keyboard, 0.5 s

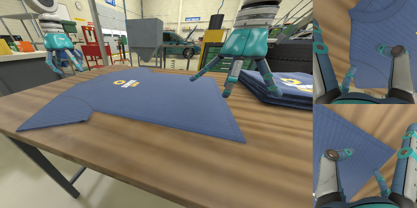R 185 108 255, 0 100 0, -53 0 -85, 58, tips 0 -36 123, 92 0 112, 0 35 123, -92 0 112. L -361 107 447, 0 100 0, 53 0 85, 58, tips 0 36 123, 96 0 109, 0 -35 123, -96 0 109. Base. Head 26 32. Camera 196, 0 52 85, 100 0 0

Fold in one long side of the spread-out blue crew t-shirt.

R> d15 f31 w10 q11 L> a14 f32 w9 q11 x1
